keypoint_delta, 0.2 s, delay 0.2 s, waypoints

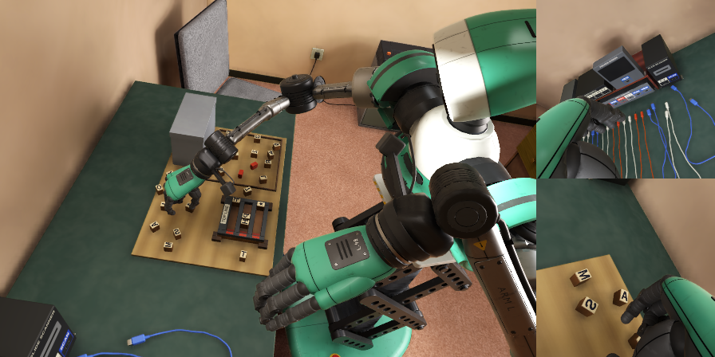R -125 833 618, -2 100 9, -91 2 -42, 22, tips 15 21 124, 15 73 126, 7 43 74, -10 40 64, -22 39 57. L 106 452 221, 0 100 0, 98 0 19, 96, tips 15 12 123, 21 -106 124, 4 -106 125, -13 -107 122, -28 -104 102. Base. Camera 902, 9 74 67, 99 -12 0

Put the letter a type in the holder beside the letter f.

R428516480495501485514500472t500500500i500499500m500500500r500500502l500500502 L500500500499501499499500500 B501500500
